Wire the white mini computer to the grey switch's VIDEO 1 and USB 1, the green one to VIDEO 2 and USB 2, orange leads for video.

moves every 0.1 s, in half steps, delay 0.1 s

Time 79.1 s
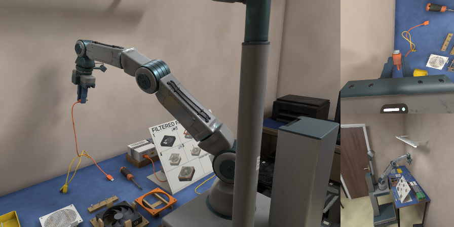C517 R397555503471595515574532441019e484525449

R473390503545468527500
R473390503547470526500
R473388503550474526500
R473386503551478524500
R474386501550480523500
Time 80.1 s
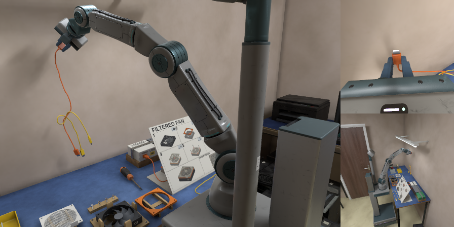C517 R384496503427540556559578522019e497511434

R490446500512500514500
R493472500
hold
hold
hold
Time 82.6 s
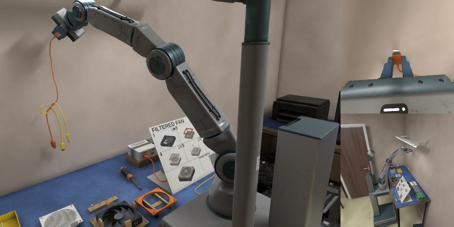C517 R382487503424530558553580528019e495512435

hold
hold
hold
hold
hold
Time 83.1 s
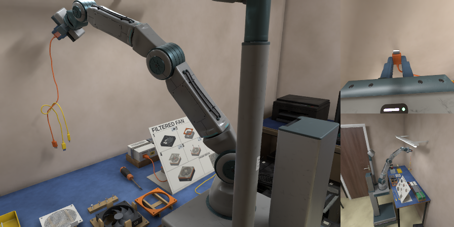C517 R382487503424530558553580528019e495512435

hold
hold
hold
hold
hold
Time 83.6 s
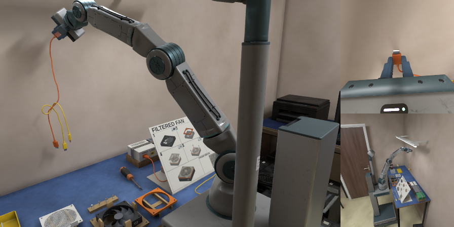C517 R382487503424530558553580528019e495512435

hold
hold
hold
hold
hold
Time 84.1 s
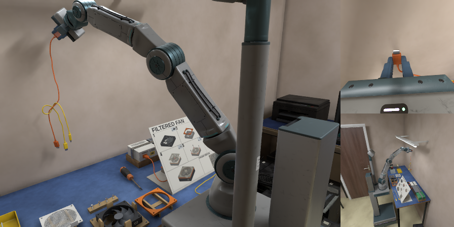C517 R382487503424530558553580528019e495512435

hold
hold
hold
hold
hold
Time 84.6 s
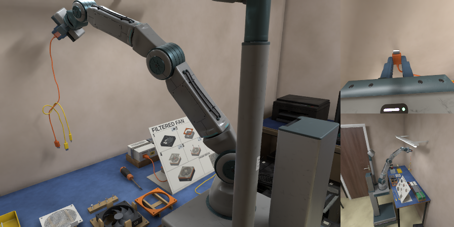C517 R382487503424530558553580528019e495512435

hold
hold
R500532486491496496500
R500566473480492491500
R504592466469488485500
R509606470462488478500
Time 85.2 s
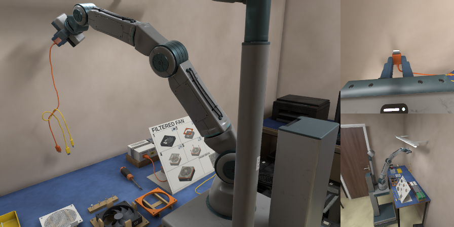C517 R382496500423538552555580523019e498510434

R523612485465488470500
R536610498470486466500
R552602517479484463500
R563592532491482461500
R568582543500482458500
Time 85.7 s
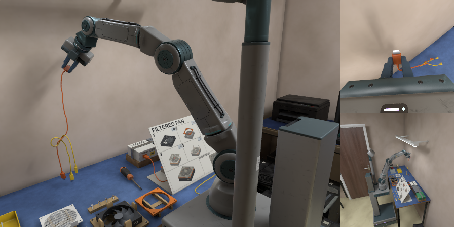C517 R392526500436572529577563513019e502509440

R570578547506480457500
R570576550507478459500e492510521
R572576551507476459500
R574576545503472458500
R574576540499470460500
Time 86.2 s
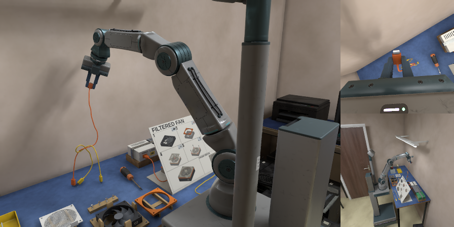C517 R411547512462590522589530534019e501512447

R577580533493466461500
R578582521491464461500
R578582511488464462500
R579582502484464464500
R579580492482462467500
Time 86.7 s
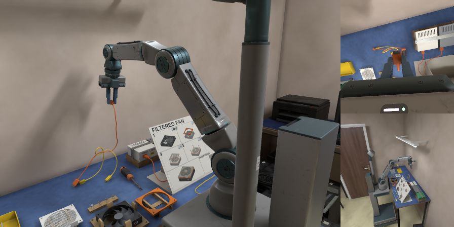C517 R429566518487599507582506557019e501514453

R580582488481462472500
R577580491488464479500
R576580497492464487500
R576576507495466494500
R575574519496466495500
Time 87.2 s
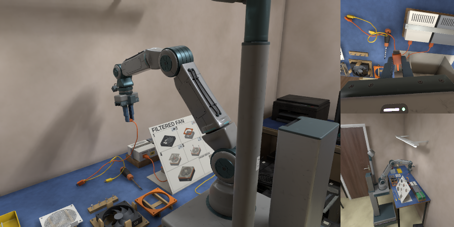C517 R452590517508600495556500583019e505513456

R574572531496468495500
R574572538498470496500
R574568545500472497500
R571566548500474497500
R570564550500480497500
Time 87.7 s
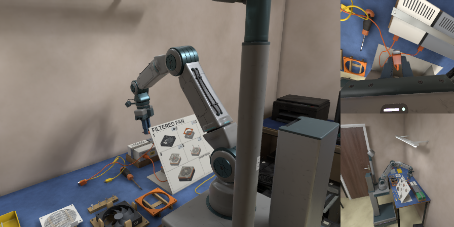C517 R469607525512599495533500594019e509514461

R569564551501486498500
R572564551
R570564550500504500500
R567566547500534500500
R562566544500564500500
